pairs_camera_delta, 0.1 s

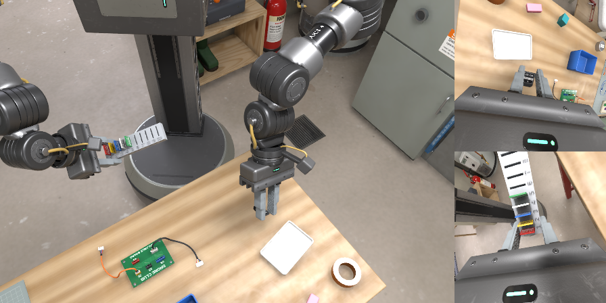R -271 2 822, 44 2 90, 33 93 -18, 39. L 83 127 742, 2 92 39, -80 25 -55, 23. Camera 790, 0 -57 -82

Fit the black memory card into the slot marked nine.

R: position x=+0 y=+0 z=+0 rotation rx=+0.0 ry=+0.1 rz=+0.0 grip=-10 | L: position x=-35 y=-33 z=-2 rotation rx=-9.5 ry=+3.5 rz=+12.1 grip=-23
